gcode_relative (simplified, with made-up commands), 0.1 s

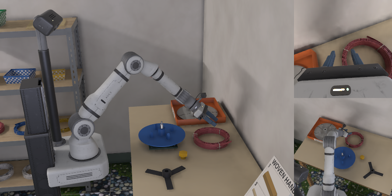R 779 14 71, 70 -39 -60, -49 -87 0, 51. Base. Camera 45 -1660 1002, 19 90 -40, 97 -23 -4

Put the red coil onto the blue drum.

G91 G1 X0.1 Y-0.2 Z-0.8
